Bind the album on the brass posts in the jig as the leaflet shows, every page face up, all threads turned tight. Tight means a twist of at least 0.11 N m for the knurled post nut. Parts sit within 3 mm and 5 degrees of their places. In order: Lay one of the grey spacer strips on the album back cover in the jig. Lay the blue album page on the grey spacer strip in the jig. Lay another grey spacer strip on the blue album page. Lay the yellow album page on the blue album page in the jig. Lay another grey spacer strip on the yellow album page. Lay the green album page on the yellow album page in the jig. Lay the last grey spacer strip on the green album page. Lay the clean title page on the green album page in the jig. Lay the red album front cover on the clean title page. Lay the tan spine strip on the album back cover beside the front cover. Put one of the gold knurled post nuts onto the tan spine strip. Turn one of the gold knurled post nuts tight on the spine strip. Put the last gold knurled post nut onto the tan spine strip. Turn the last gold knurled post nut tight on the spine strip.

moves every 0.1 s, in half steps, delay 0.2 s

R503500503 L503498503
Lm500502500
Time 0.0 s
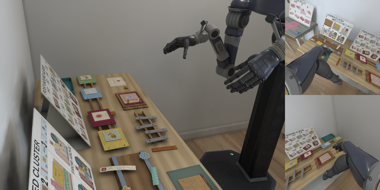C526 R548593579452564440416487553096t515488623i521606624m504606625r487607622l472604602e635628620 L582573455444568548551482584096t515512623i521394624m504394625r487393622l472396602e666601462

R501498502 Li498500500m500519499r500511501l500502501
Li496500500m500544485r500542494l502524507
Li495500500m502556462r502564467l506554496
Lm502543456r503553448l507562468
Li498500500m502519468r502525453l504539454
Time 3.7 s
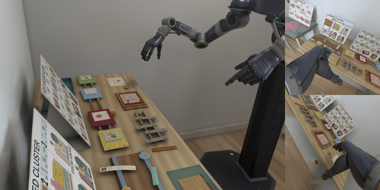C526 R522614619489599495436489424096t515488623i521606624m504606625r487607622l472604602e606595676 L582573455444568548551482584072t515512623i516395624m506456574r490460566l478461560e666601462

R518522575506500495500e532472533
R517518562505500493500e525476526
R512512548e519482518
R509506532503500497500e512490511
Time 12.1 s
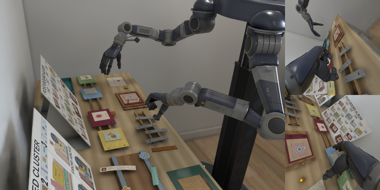C526 R466621581495600500450498414096t515488623i521606624m504606625r487607622l472604602e546587640 L516637492448586498536520409020t517478607i517429607m506456574r490460566l479461560e619612436

hold
hold
hold
hold
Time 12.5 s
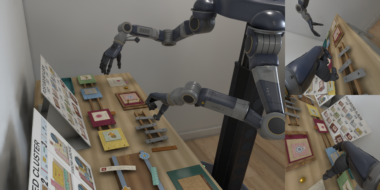C526 R466621581495600500450498414096t515488623i521606624m504606625r487607622l472604602e546587640 L516637492448585498536520409020t517478607i517429607m506456574r490460566l479461560e619612436

hold
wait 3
L504498499
hold
hold
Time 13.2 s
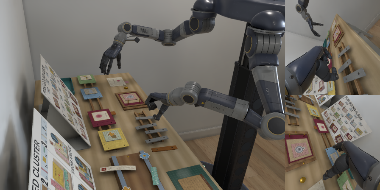C526 R466621581495600500450498414096t515488623i521606624m504606625r487607622l472604602e546587640 L517637492448585498536520409020t517478607i517429607m506456574r490460566l479461560e619612436

hold
L499506498500500494500
L496512498499500487500
L492520499499502480500
L487524498497502476500
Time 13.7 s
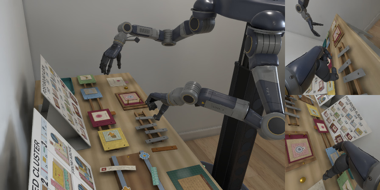C526 R466621581495600500450498414096t515488623i521606624m504606625r487607622l472604602e546587640 L516638492450586498537519409020t517478607i517429607m506456574r490460566l479461560e618612436

L486528496498500473500
L487528498496500471500
L487528498496502471500
L487526498498502473500
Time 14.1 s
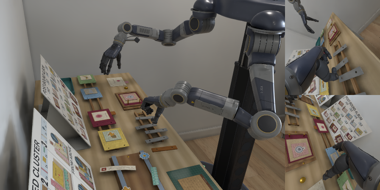C526 R466621581495600500450498414096t515488623i521606624m504606625r487607622l472604602e546587640 L514643491466594497539511408020t517478607i517429607m506456574r490460566l479461560e607609433

L492526497499500480500
L496524498499500487500
L499524498
L502522499
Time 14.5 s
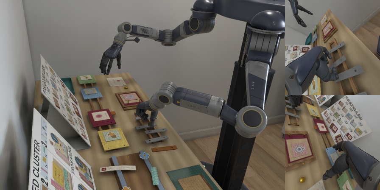C526 R466621581495600500450498414096t515488623i521606624m504606625r487607622l472604602e546587640 L512650491486599495539501408020t517478607i517429607m506456574r490460566l479461560e594605433

L503514500
hold
L502506499500500500500
hold
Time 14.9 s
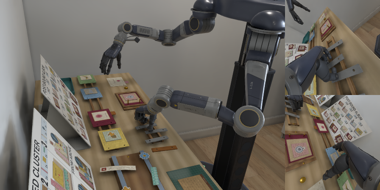C526 R466621581495600500450498414096t515488623i521606624m504606625r487607622l472604602e546587640 L512653491487599495539500408020t516478606i517429607m506456574r490460566l479461560e594606433

hold
Lt501495500i501505500
hold
hold
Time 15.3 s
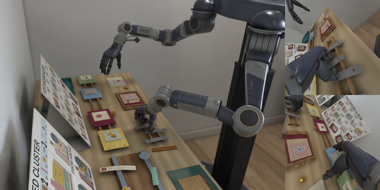C526 R466621581495600500450498414096t515488623i521606624m504606625r487607622l472604602e546587640 L512653491487599494539500408020t517478606i517429607m506456574r490460566l479461560e594606433

Li500505500
L503504500i500505500
Lt500497500
Lt501496500i501505500
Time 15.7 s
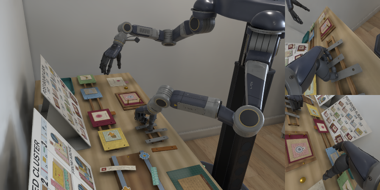C526 R466621581495600500450498414096t515488623i521606624m504606625r487607622l472604602e546587640 L512653491487599494539499408014t517474606i518435608m506456574r490460566l479461560e594606433

Lt501495500i501505500
Lt501495500
Lt501498500i499500500
Lt500498499i500502499r500500499l500500499
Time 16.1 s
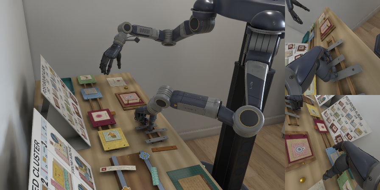C526 R466621581495600500450498414096t515488623i521606624m504606625r487607622l472604602e546587640 L512653491487599494539500408009t517472606i519440608m506456574r490460566l479461560e594606433

Lt500497498i500504498m500500497r500500497l500500498
Li501504498l501500497
Lm500500497r500500497
Lt500498499m500500497r500500497l501500497
